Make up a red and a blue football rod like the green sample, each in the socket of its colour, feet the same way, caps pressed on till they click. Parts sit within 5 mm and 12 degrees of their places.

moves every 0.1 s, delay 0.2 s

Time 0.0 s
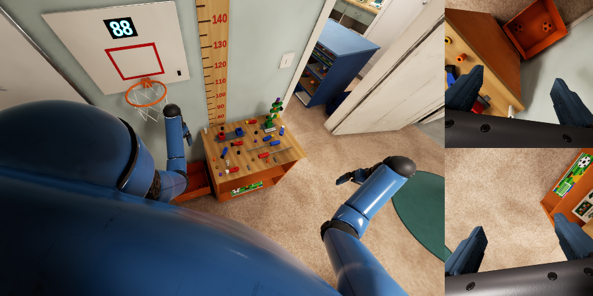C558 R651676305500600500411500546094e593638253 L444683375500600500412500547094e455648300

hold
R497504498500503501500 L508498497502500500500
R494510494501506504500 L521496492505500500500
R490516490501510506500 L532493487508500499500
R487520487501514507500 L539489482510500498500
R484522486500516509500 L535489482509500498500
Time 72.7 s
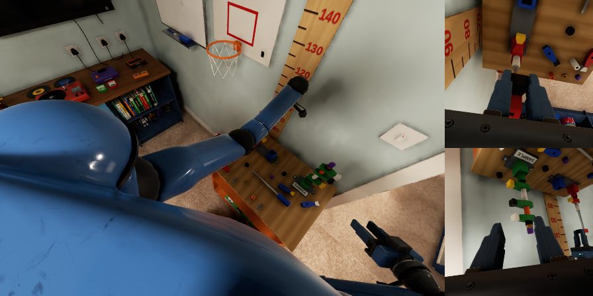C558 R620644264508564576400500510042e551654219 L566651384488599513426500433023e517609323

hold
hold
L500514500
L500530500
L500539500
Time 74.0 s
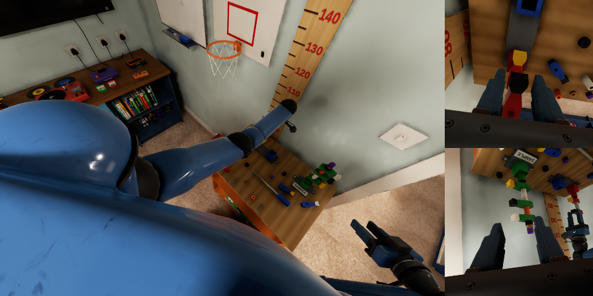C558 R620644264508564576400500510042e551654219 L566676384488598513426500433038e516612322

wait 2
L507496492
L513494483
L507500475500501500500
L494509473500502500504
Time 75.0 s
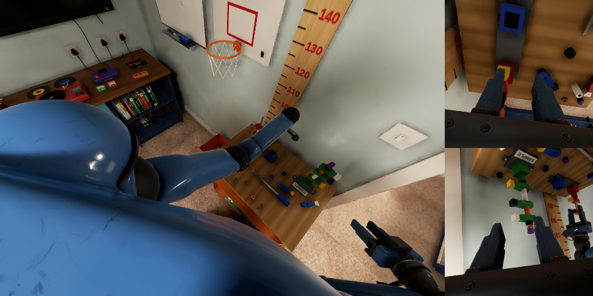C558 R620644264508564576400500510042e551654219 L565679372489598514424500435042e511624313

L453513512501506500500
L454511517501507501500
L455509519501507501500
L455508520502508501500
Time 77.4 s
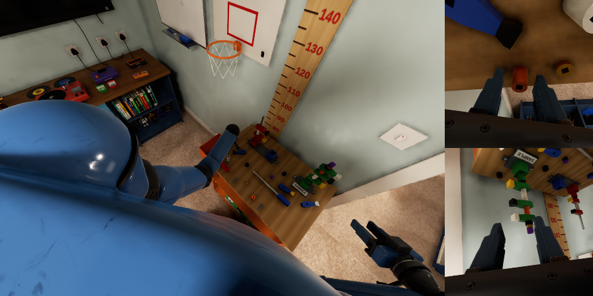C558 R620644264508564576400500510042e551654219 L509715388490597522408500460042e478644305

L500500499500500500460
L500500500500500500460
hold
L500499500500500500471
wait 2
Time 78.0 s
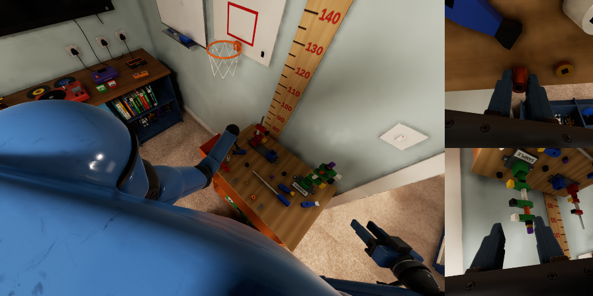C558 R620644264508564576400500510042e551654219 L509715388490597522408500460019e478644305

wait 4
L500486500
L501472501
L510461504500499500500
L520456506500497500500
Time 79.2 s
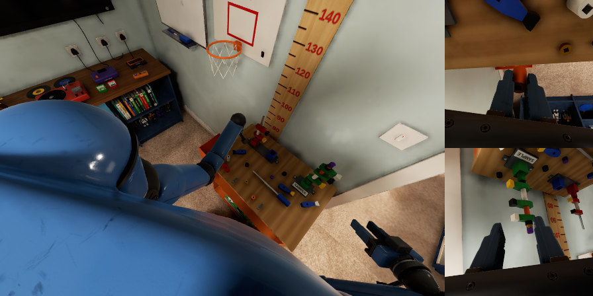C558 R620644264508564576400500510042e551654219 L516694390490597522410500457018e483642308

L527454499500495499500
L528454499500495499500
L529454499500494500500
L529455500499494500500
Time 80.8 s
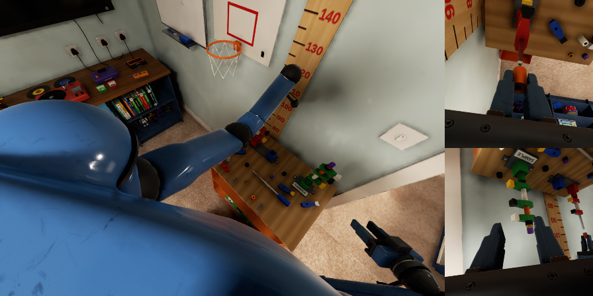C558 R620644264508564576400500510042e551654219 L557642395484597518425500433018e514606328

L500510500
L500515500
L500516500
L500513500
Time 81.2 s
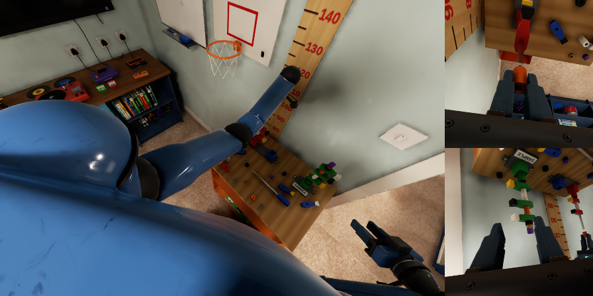C558 R620644264508564576400500510042e551654219 L557644395484597518425500433018e514607328

hold
hold
hold
L500512500
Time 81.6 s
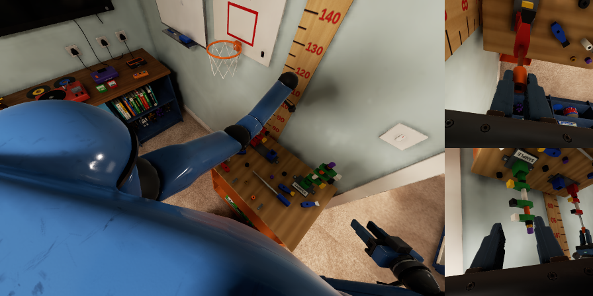C558 R620644264508564576400500510042e551654219 L557650395484597518425500433018e513608327

L500524500
L499530500
L500530500
L500526500
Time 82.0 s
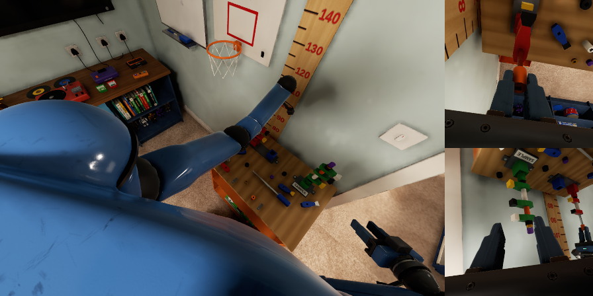C558 R620644264508564576400500510042e551654219 L557655396484597518425500433018e513609327

L500520500500500499516
L500513500
L500507499500500500500
L500503500
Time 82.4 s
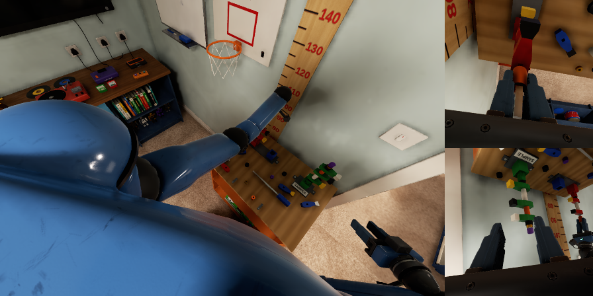C558 R620644264508564576400500510042e551654219 L557666396484597518425500433018e512611326

hold
hold
hold
hold
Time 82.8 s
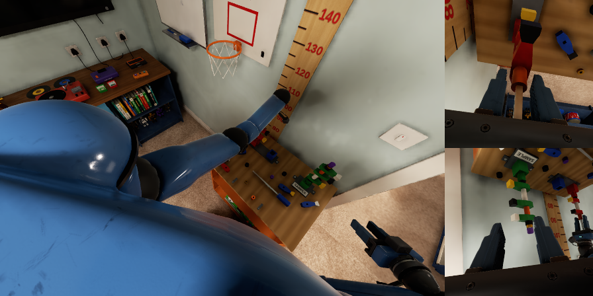C558 R620644264508564576400500510042e551654219 L557669396484597518425500433034e512611326

hold
L508495490
L515492479
L508492468
L494496462498500499516
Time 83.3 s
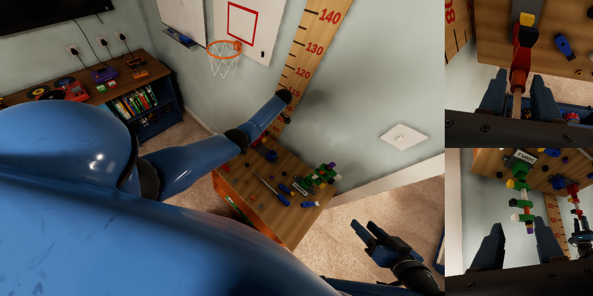C558 R620644264508564576400500510042e551654218 L559667393484597518425500433034e513611325

L477508466497500498500
L464520474496500498500
L458528479495500498500
L458530481495500498500
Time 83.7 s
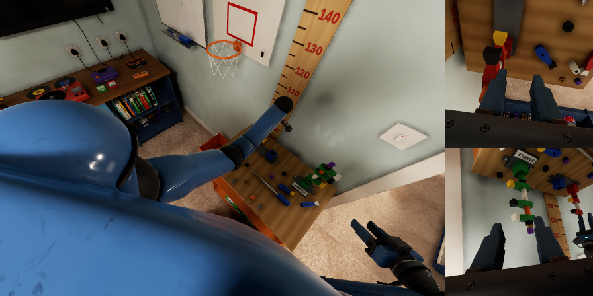C558 R620644264508564576400500510042e551654219 L554668378486598516425500434034e508625316

L458529481496500498500
L459527479496500497500
L460526477496501497500
L460525475496501497500
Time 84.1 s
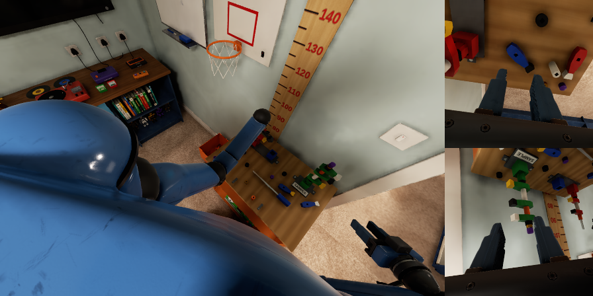C558 R620644264508564576400500510042e551654218 L536681369490599509425499434037e493639306

L460524473496500497500
L462522472497500497500
L467521472497500497500
L472520473497500497500
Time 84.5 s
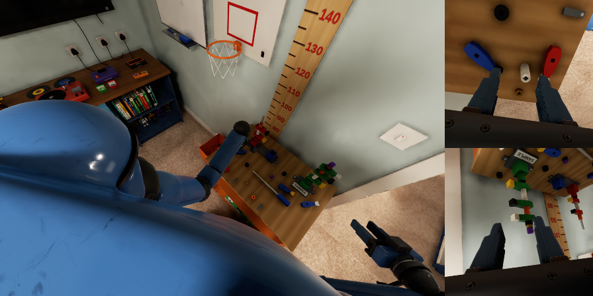C558 R620644264508564576400500510042e551654219 L518692358496600503424499434050e478649294

L480518481498500498500
L489516489
L495510495
L499503499500500500500
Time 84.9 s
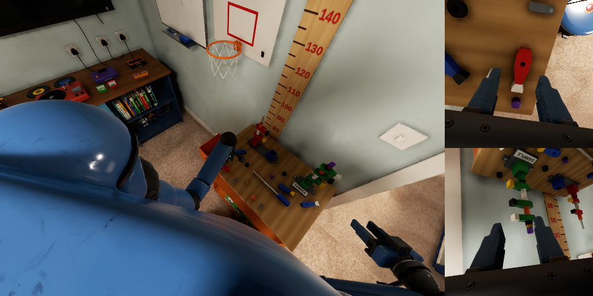C558 R620644264508564576400500510042e552654219 L508700348500600500424500435050e467653281

hold
hold
L500512500
L500525500
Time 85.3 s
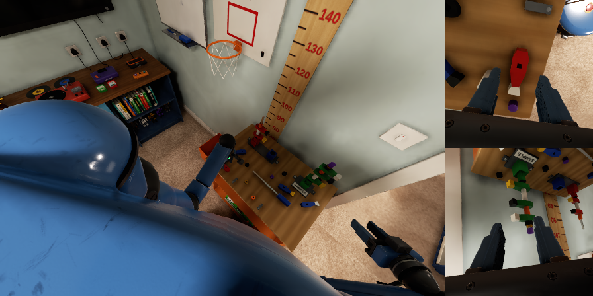C558 R620644264508564576400500510042e551654219 L507702347500600500424500435050e466653279

L500530500
L500528500
L500523500
L500516500
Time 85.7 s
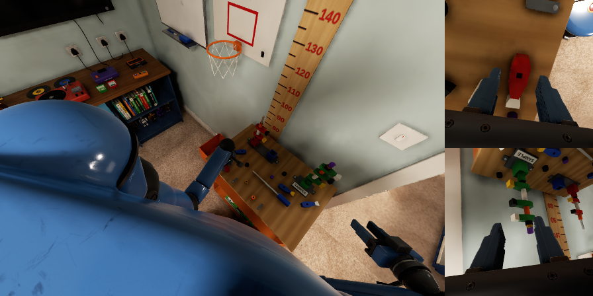C558 R620644264508564576400500510042e551654219 L507713347500600500424500435050e466653279

L500508500
hold
hold
L500499500500500499460
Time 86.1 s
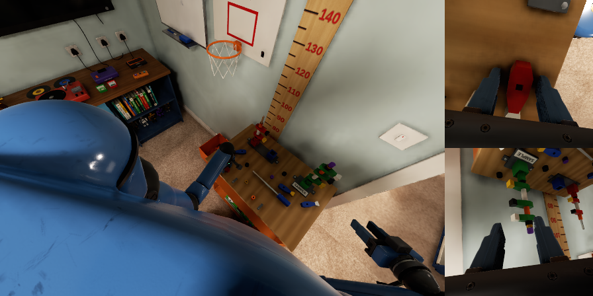C558 R620644264508564576400500510042e551654219 L507719347500600500424500435050e466653279

L500500500500500499460
L500500500500500500460
hold
hold
L500500500500500500464
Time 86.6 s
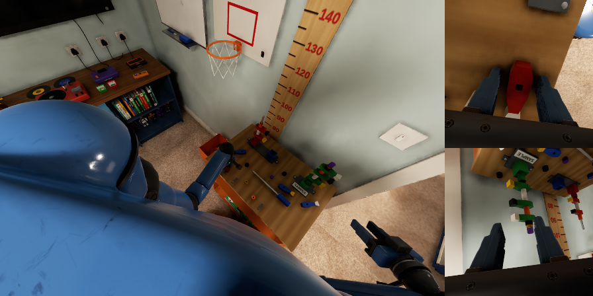C558 R620644264508564576400500510042e551654219 L507719347500600500424500435050e466653279

hold
hold
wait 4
L500486500
L501473501500501500500
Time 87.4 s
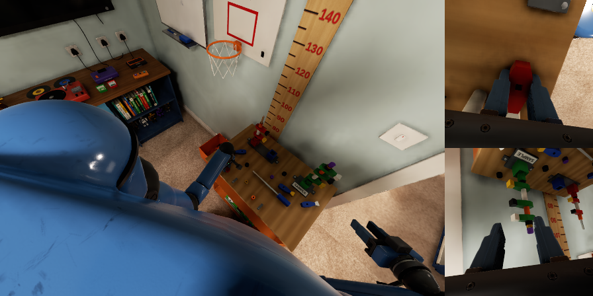C558 R620644264508564576400500510042e551654219 L507719347500600500424500435027e466653279

L507471505501507500500
L513474511502514499500
L516477514502518499500
L516479515502518499500
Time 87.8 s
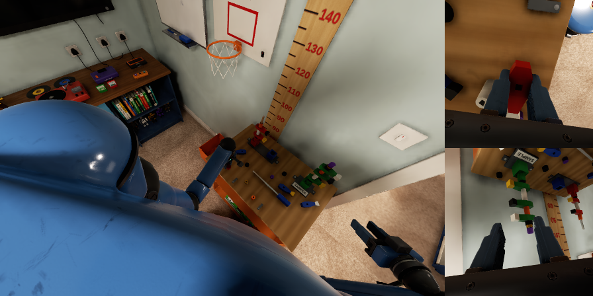C558 R620644264508564576400500510042e552654219 L509708349501600502420501441027e466653280

L516480515502518499500
L517480514502518499500
L517480512502518500500
L516480512503518500500
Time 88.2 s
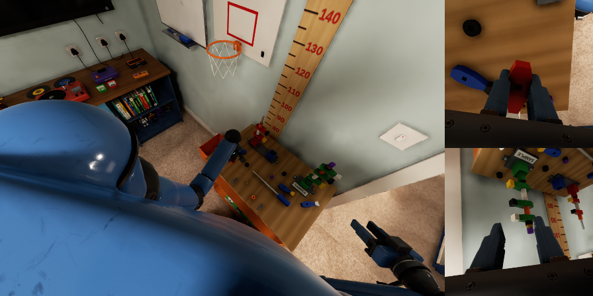C558 R620644264508564576400500510042e551654219 L516699356503600504406504465027e471652286

L516479512503518499500
L516479511503518499500
L517479511503518500500
L517478510503518500500
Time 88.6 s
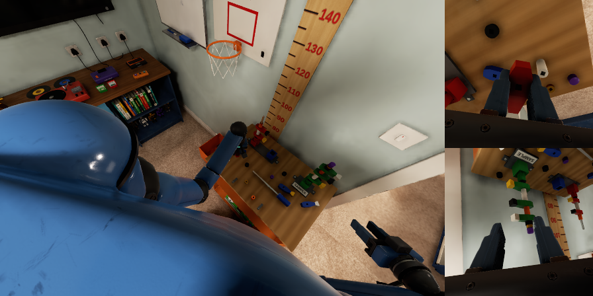C558 R620644264508564576400500510042e551654219 L523690361505600507400506493027e475650292

L516478509503518500500
L515479509503518500500
L515480509503518501500
L515480509503518501500
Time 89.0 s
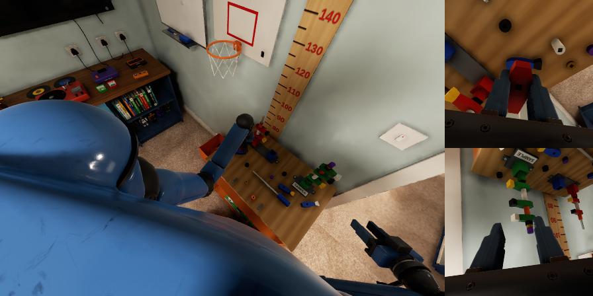C558 R620644264508564576400500510042e551654219 L531681365508599510402505521027e480647298

L515480509503518501500
L514481508503518501500
L513482508503518501500
L513482508502518501500
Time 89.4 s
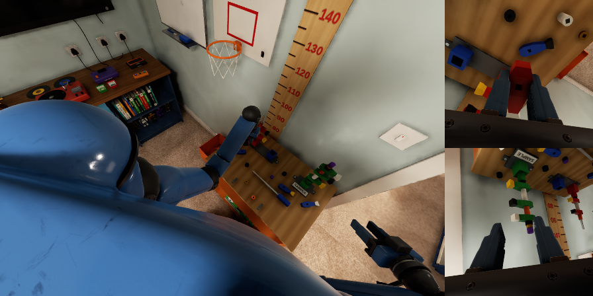C558 R620644264508564576400500510042e551654219 L537672369509599512412502547027e486643303

L513482508502518501500
L512483508502518502500
L512485508502518502500
L511485508502518502500
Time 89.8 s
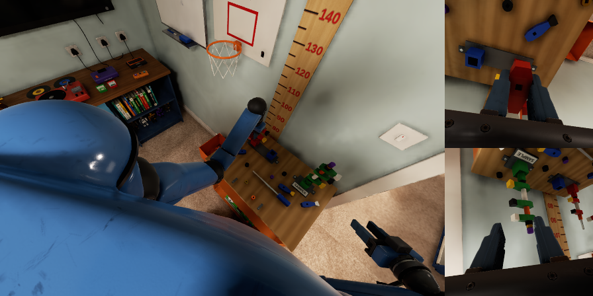C558 R620644264508564576400500510042e551654219 L543664373511599513428499570027e491639308

L510485508502518502500
L510486509502518502500
L510487509502518503500
L509488508502518503500
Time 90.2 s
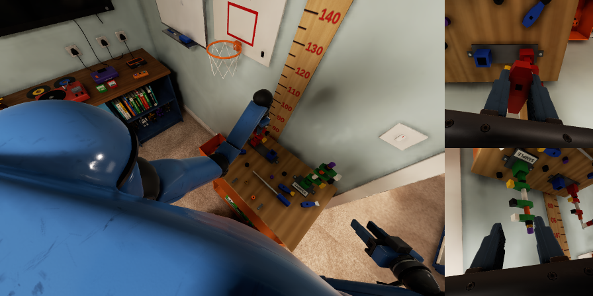C558 R620644264508564576400500510042e551654219 L548658377511599512451494587027e495634313

L508489508501518503500
L507489509501518503500
L507489509501518503500
L506491509500518503500
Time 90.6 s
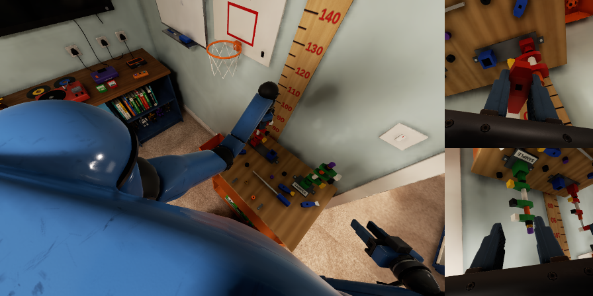C558 R620644264508564576400500510042e551654219 L552653381510599511477491597027e500629317

L505492509500518503500
L505493510500517503500
L504493510500517503500
L503493509499518503500
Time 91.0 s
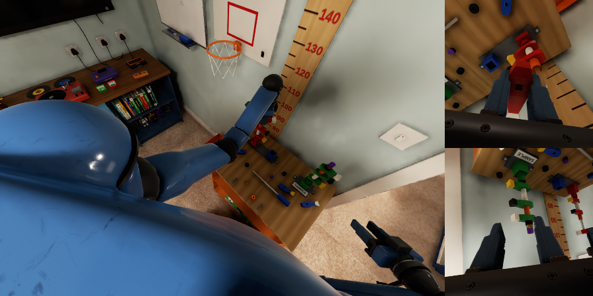C558 R620644264508564576400500510042e551654219 L554649385508599509505490599027e503623322

L503494509499518503500
L503494509499518503500
L502494508499518503500
L502494508499518503500
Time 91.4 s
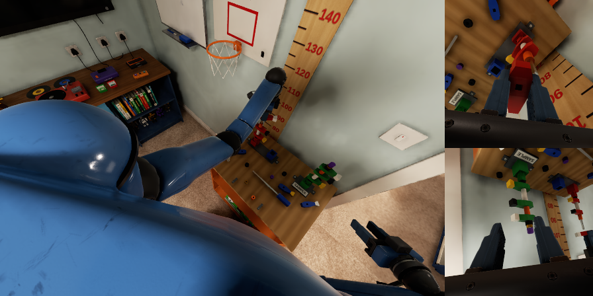C558 R620644264508564576400500510042e551654219 L556647389505600506533493594027e506616327

L502494507499518502500
L501495507498518502500
L501497506498517502500
L501499505499515501500
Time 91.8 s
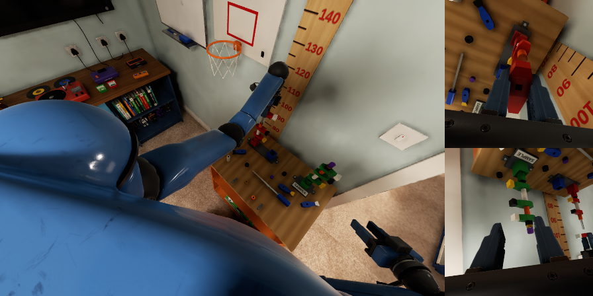C558 R620644264508564576400500510042e551654219 L557644392502600503558497582027e508610330

L500503504499511501500
L500506502499507501500
L500504501
L500501500500501500500
